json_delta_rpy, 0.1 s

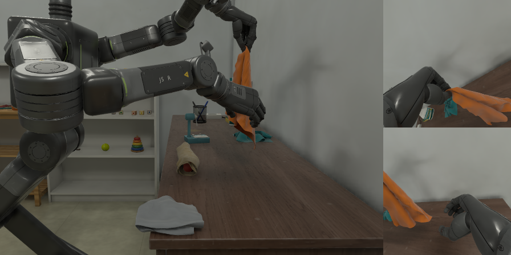R 540 -176 993, 15 75 -64, 99 -15 5, 35, tips 15 22 124, 21 72 125, 4 72 125, -13 72 122, -28 74 109. L 579 1 1174, 18 25 -95, -96 -15 -22, 0, tips 13 -42 124, 18 -52 126, 3 -48 125, -13 -47 122, -27 -49 110. Base. Camera 374 -993 1108, 4 98 -18, 100 -3 1

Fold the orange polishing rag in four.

{"right": {"position": {"x": -2.6, "y": 4.5, "z": 0.8}, "rotation": {"roll": 0.1, "pitch": 0.0, "yaw": -2.2}}, "left": {"position": {"x": 2.8, "y": 3.1, "z": 0.1}, "rotation": {"roll": -0.5, "pitch": -0.2, "yaw": 2.2}}}
